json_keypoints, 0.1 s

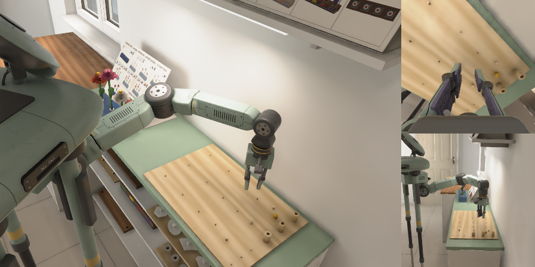R 454 -562 110, 0 0 -100, 8 -100 0, 28. Base. Camera -362 -563 878, 78 19 -59, 29 -95 7
{"arm": {"points": [453.6, -561.6, 230.2, 451.6, -538.1, 110.1, 455.6, -585.5, 110.2]}, "base": [0.0, 0.0, 0.000]}

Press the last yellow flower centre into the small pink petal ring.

{"arm": {"points": [436.3, -612.3, 215.2, 434.7, -588.9, 95.1, 438.3, -636.3, 95.3]}, "base": [0.1, 0.0, 0.000]}
